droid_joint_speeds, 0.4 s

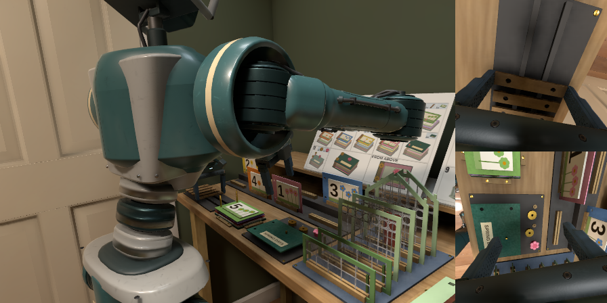R joints 78 24 -88 125 -116 97 8, 354 -38 150, 26 0 -97, 97 1 26, 94. L joints 76 66 -104 105 -103 66 -62, 403 334 20, 0 0 -100, -97 24 0, 104. Torso joints 404. Base. Camera -300 -516 409, 68 71 -20, 71 -70 -7

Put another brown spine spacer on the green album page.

[0.00, 0.00, 0.00, 0.00, 0.00, 0.00, 0.00, 0.15, 0.17, 0.05, 0.12, 0.28, 0.08, 0.29, 0.16, 0.18, 0.000, 0.000, 0.000, 0.000]
